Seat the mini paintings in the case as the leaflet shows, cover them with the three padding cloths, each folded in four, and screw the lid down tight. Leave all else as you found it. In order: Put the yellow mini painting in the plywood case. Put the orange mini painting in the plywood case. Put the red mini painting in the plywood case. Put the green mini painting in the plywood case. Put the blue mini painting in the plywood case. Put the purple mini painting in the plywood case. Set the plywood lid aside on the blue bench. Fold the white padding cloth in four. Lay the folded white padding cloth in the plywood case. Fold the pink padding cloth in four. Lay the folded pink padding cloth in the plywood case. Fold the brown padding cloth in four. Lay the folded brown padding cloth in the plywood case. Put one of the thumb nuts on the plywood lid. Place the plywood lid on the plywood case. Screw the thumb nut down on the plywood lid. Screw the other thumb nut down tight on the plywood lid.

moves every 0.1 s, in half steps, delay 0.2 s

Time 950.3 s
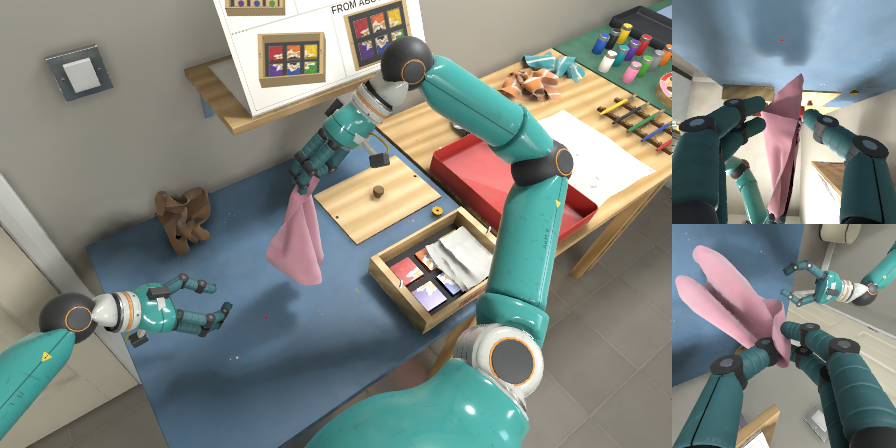C551 R492625378437573473451436441000t500497645i512505646m488501647e589624387 L451675352567558546444500583036t500527646i512474646m488474646e388643254

hold
hold
hold
hold
hold
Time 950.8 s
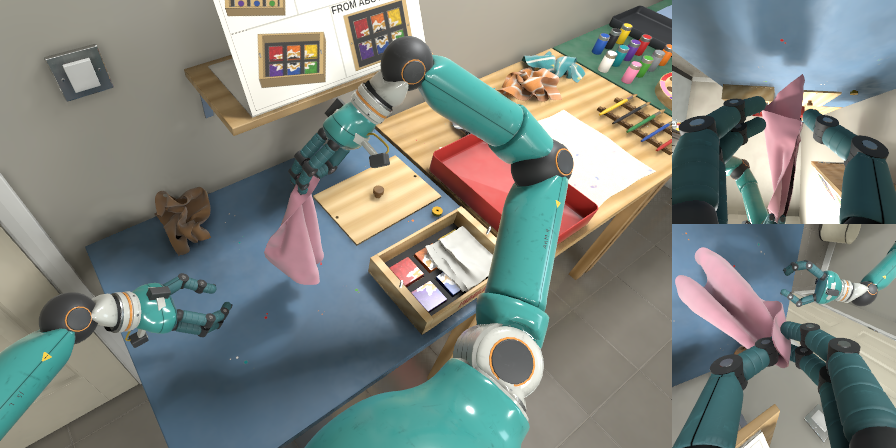C551 R492625378437573473451436441000t500497645i512505646m488501647e589624387 L451675352567558546444500583036t500527646i512474646m488474646e388643254

hold
hold
hold
hold
hold
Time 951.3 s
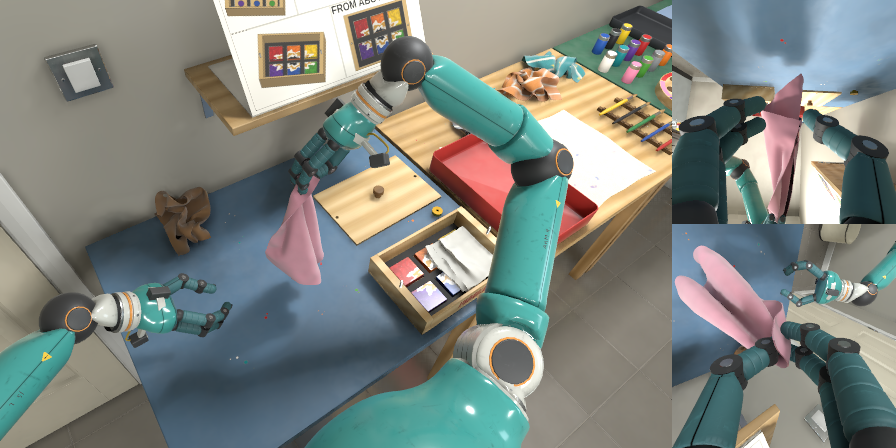C551 R492625378437573473451436441000t500497645i512505646m488501647e589624387 L451675352567558546444500583036t500527646i512474646m488474646e388643254

hold
hold
hold
hold
hold
hold
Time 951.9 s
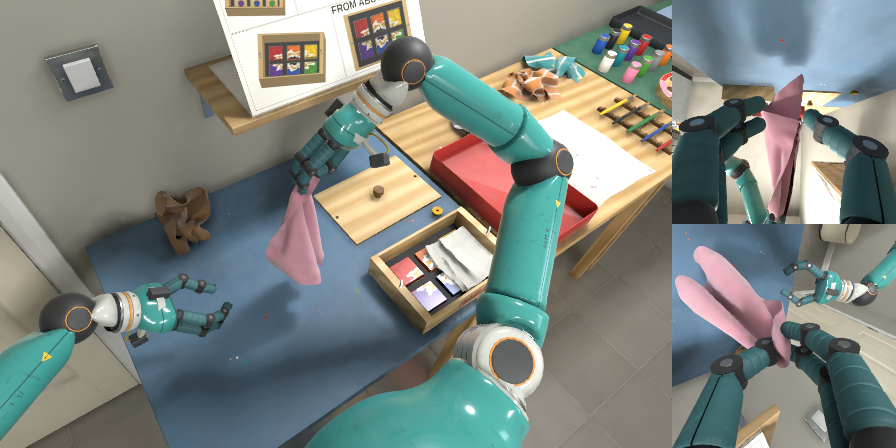C551 R492625378437573473451436441000t500497645i512505646m488501647e589624387 L451675352567558546444500583036t500527646i512474646m488474646e388643254

hold
hold
hold
hold
hold
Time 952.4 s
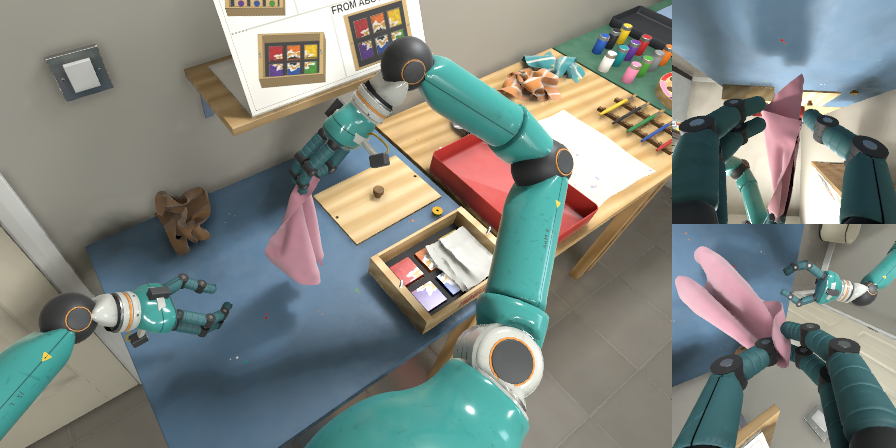C551 R492625378437573473451436441000t500497645i512505646m488501647e589624387 L451675352567558546444500583036t500527646i512474646m488474646e388643254

hold
hold
hold
hold
hold
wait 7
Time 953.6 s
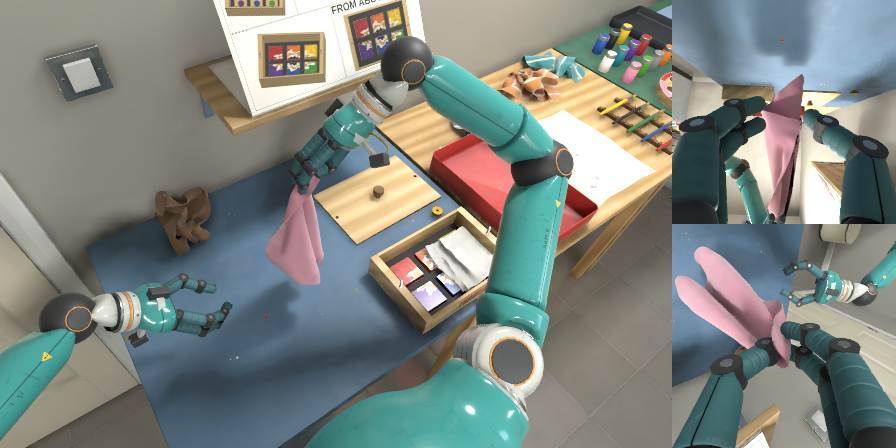C551 R492625378437573473451436441000t500497645i512505646m488501647e589624387 L451675352567558546444500583036t500527646i512474646m488474646e388643254

hold
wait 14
L499498508500506500500
L498494518501514498500
L499492527501518498500
L502492530501522498500
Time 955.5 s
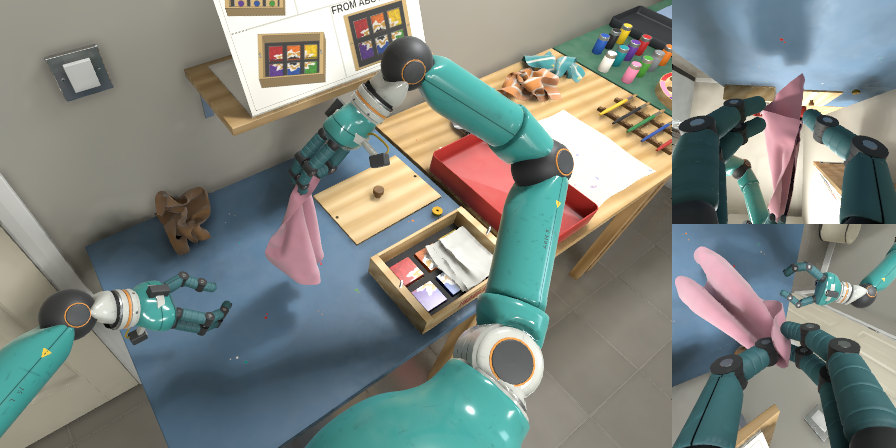C551 R492625377437573473451436441000t500497645i512505646m488501647e589624387 L451675353569558544447500585036t500527646i512474646m488474646e388643255

L506492532501524498500
L507492534501524496500
L511492534502524494500
L517496534502526494500
L522496533503524492500
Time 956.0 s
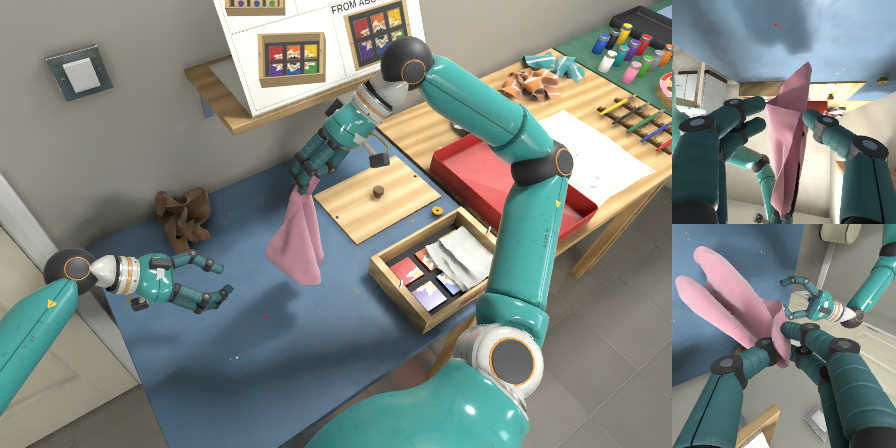C551 R492625378437573473451436441000t500497645i512505646m488501647e589624387 L452672361579555528466500594036t500527646i512474646m488474646e390648271

L528496534502524490500
L535498534502524490500
L543498535503522491500
L550500531503518491500
L552502525501514492500e532508548
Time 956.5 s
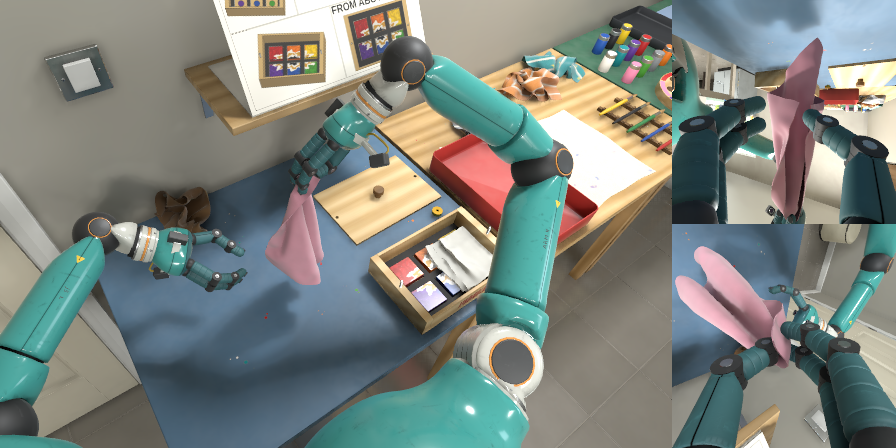C551 R492625378437573473451436441000t500497645i512505646m488501647e589624387 L460671370587548509490500599036t500527646i512474646m488474646e396653290

L549504511500510494500
L544506501499506496500
L536506496501504496500
L527504495501502498500
L516502497
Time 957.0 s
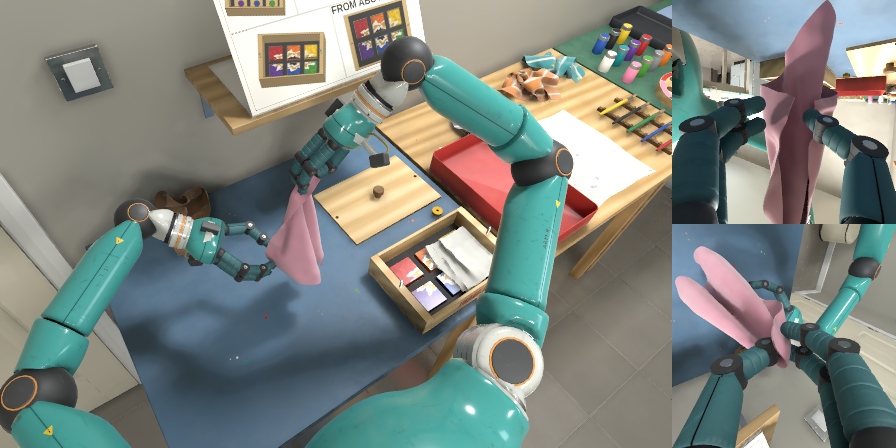C551 R492625378437573473451436441000t500497645i512505646m488501647e589624387 L473672374591543499501500600036t500527646i512474646m488474646e403656302

hold
hold
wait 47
Lt500494500i500505500m500505500
hold
Lt500494500i500505500m500505500
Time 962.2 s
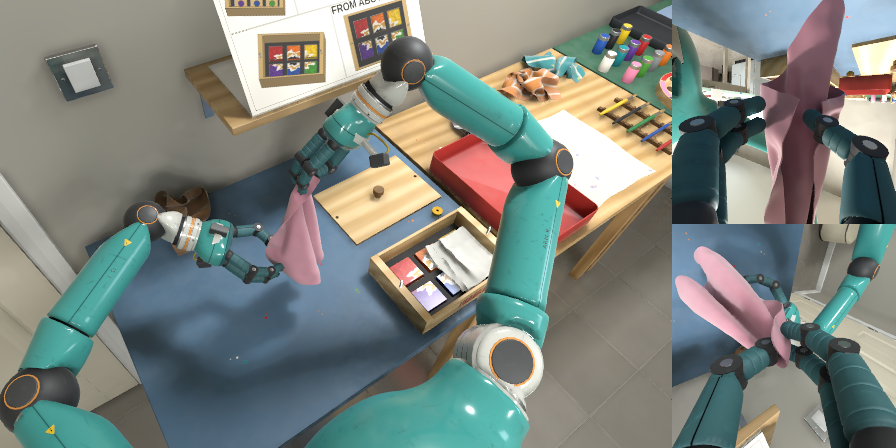C551 R492625378437573473451436441000t500497645i512505646m488501647e589624387 L476673373591542499501500600035t500527646i512475646m488474646e404657302

Lt500494500i500505500m500505500
Lt500495500i500505500m500505500
Lt500495500i500505500m500505500
Lt500495500i500505500m500505500
Lt500495500i500505500m500505500
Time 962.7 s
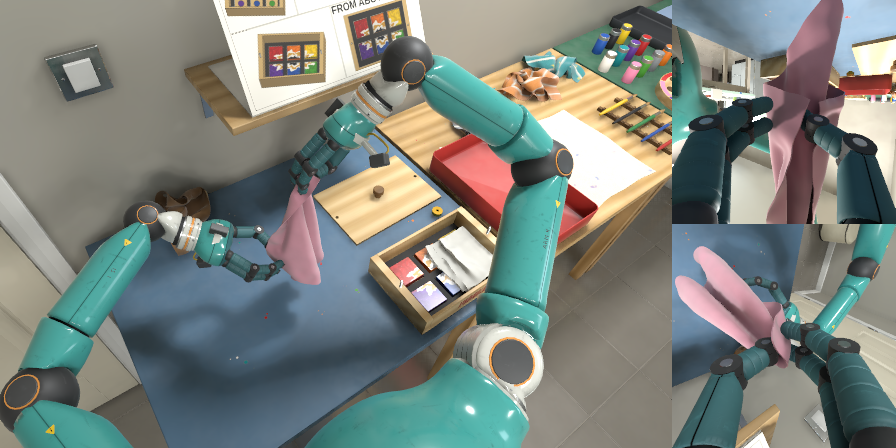C551 R492625378437573473451436441000t500497645i512505646m488501647e589624387 L476673373591542499501500600018t500518646i512482647m488482647e404657302

Lt500495500i500505500m500505500
Lt500495500i500505500m500505500
Lt500495500i500505500m500505500
Lt500495500i500505500m500505500
Lt500495500i500505500m500505500
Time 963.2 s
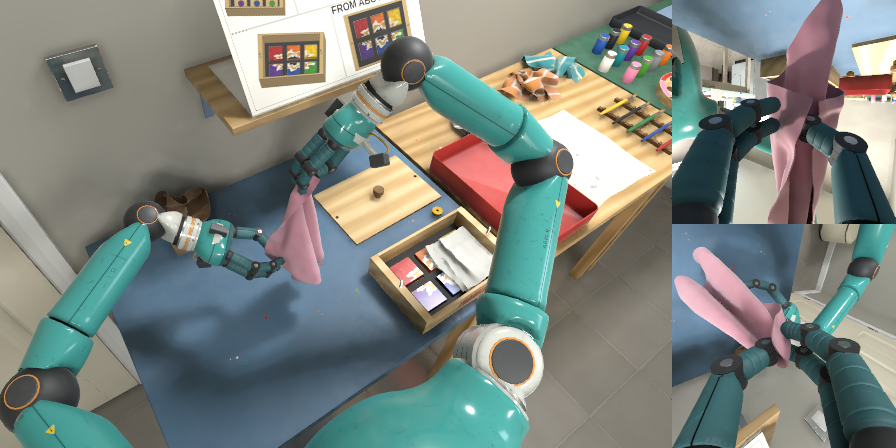C551 R492625378437573473451436441000t500497645i512505646m488501647e589624387 L476673373591542499501500600004t500510646i512489647m488489647e404657302

Lt500495500i500505500m500505500
Lt500494500i500505500m500505500
Lt500495499i500506499m500506499
Lt500493497i500506498m500506498
Lt500483491i500514494m500514494
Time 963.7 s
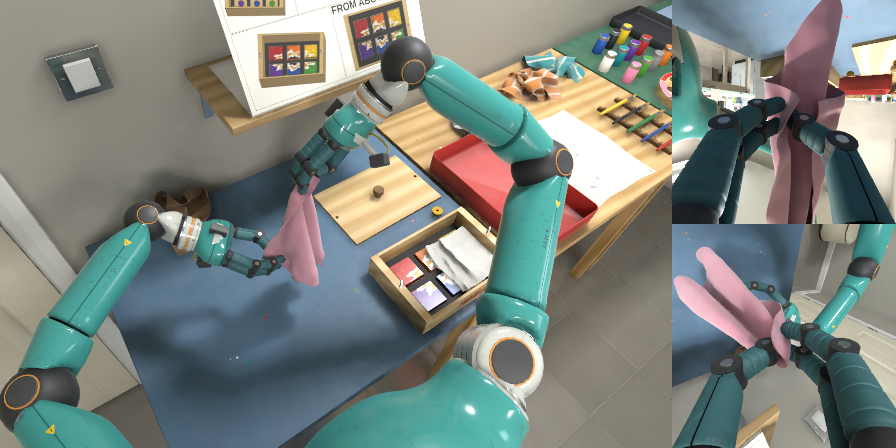C551 R492625378437573473451436441000t500497645i512505646m488501647e589624387 L476673373591542499501500600000t500506647i512493648m488493648e404657302

Lt500475485i500520490m500520490
Lt500473483i500522488m500521488
hold
Lt500476485
hold
hold
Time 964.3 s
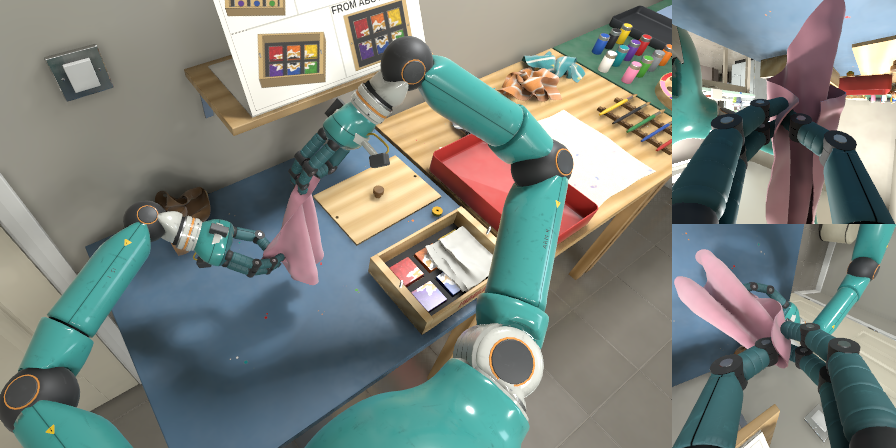C551 R492625378437573473451436441000t500497645i512505646m488501647e589624387 L476673373591542499501500600000t500503645i512496647m488497647e404657302

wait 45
R501502498 L497498497499500504500
R501504496 L493498491497498508500
R502504494 L490496486498496510500
R501504492498500499500 L489494483498494512500
R501504492 L488492481497494514500
R501504492498502499500 L485492477496494516500
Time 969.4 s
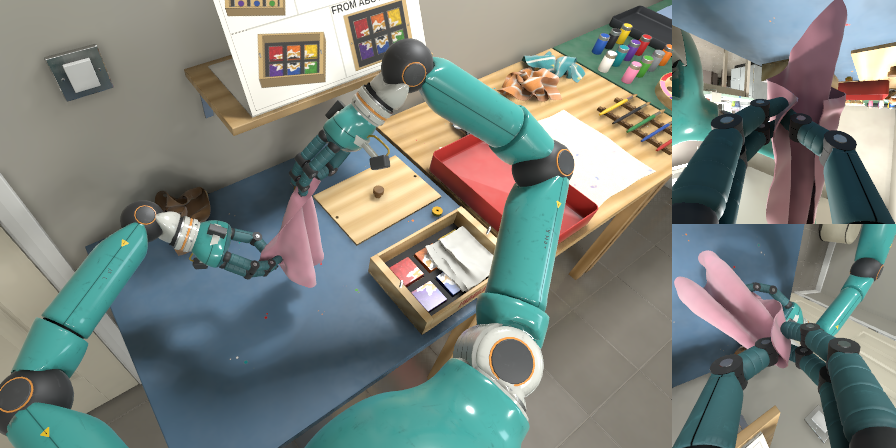C551 R493626377437573473451436441000t500497645i512505646m488501647e590624387 L475672371589546500500501600000t500503645i512496647m488497647e402654300

R502506490 L482490474498494518500
R502506488497500501500 L480488472497492520500
R502506488 L479484469497492520500
R502506488498500499500 L480484467496490522500
R502508488496502499500 L478480467496490522500
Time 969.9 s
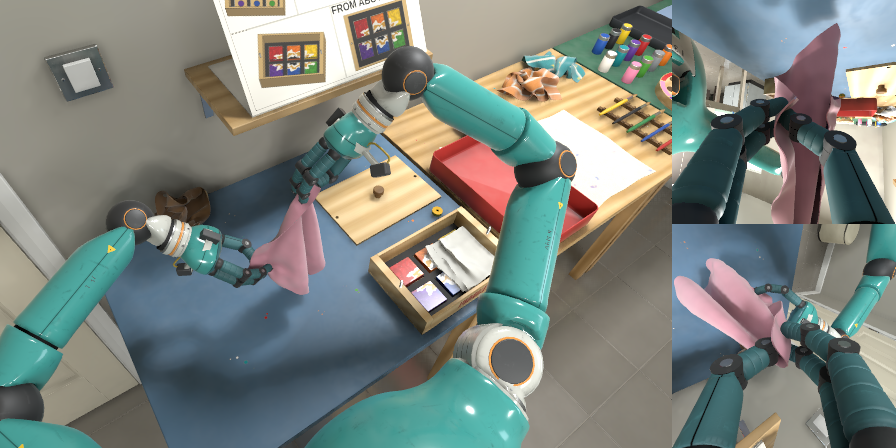C551 R493627374437573472450435442000t500497645i512505646m488501647e591625387 L470670365580560504492503600000t500502645i512496647m488497647e399646293

R503508486 L477476464496488522500
R503508486 L477476464497488525500
R503508486498500499500 L477472464497488525500
R502508488496500501500 L478468462499486525500e502452460
R501508485 L478468462499486525500e502454458
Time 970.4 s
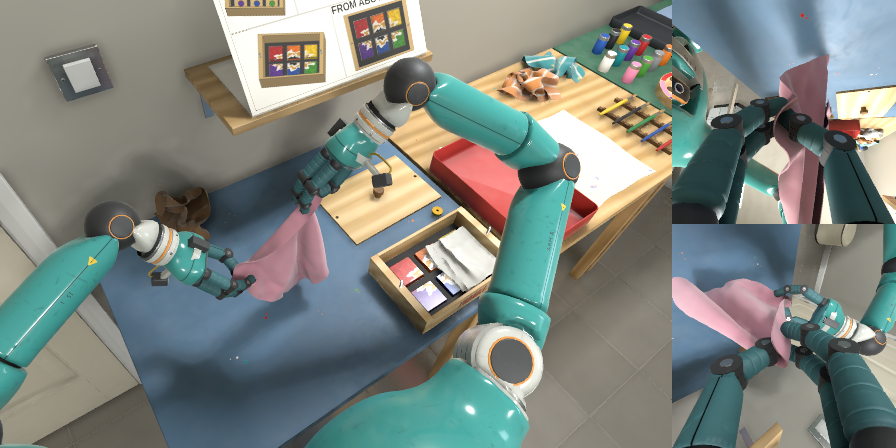C551 R493629370437572471450434444000t500497645i512505646m488501647e593625387 L464665356565575510481503598000t500502645i512496647m488497647e396635283

R502508484498502499500 L479466463500486523500
R503508486496502499500 L483464466500484523500
R503508486 L484464467500484523500
R503508486 L487464470500486523500
R501508485498500499500 L489464471503486522500
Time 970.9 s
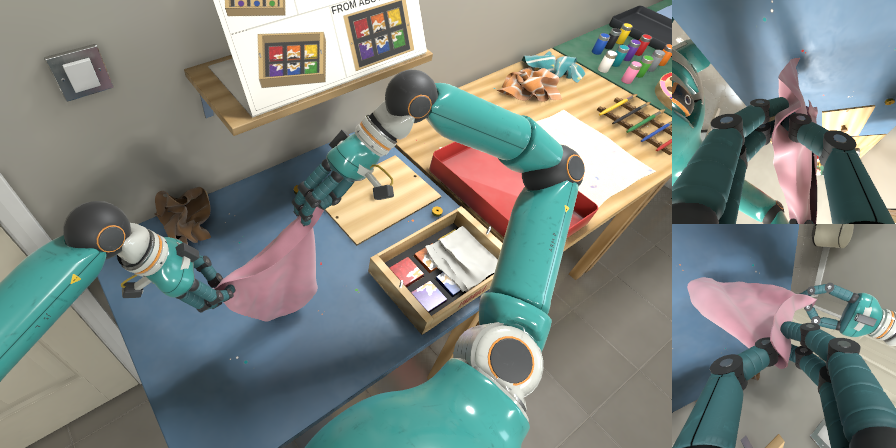C551 R494632366437572470449433446000t500497645i512505646m488501647e594626386 L457656345544588518467497594000t500502645i512496647m488497647e397624272

R502508488496500499500 L491466471503484522500
R502508488496502501500 L492468474503484522500
R502508488 L496470477503486520500e510484497
R502508488498500499500 L499472480504488518500e508488501
R500506489498500499500 L498474482503488516500e508488503
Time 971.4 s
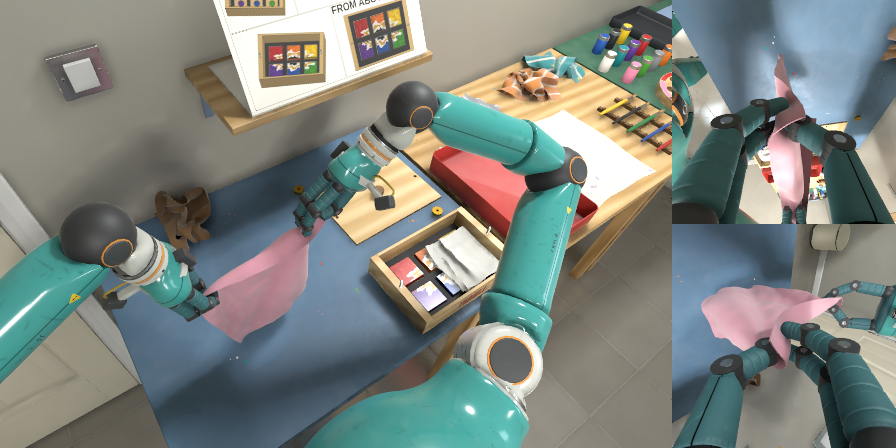C551 R494634363437571468448431449000t500497645i512505646m488501647e596627386 L454646337521594525455487588000t500502645i512496647m488497647e400616266

R502504490 L500476483503488516500e507488505
R502506490498500499500 L499480485503490514500e508488503
R501506492 L500484487504492512500e508488501
R500504494 L502486490504492512500
R502504494498502499500 L501488492503492510500
